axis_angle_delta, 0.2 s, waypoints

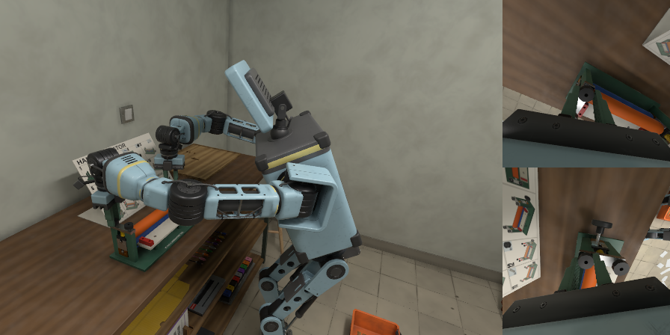R 532 -49 159, 0 0 -100, -100 -3 0, 26. L 648 227 159, 0 0 -100, -12 -99 0, 26. Base. Camera 226 1009 719, -2 -91 -41, -100 0 5

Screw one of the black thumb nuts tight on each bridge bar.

right position: 0.1 0.0 0.0; rotation: 0.06 -0.14 -0.99 3.1; gripper: 0.0
left position: 0.0 0.1 0.0; rotation: 0.06 -0.13 -0.99 2.7; gripper: 0.0
base: 0.0 0.0 0.0
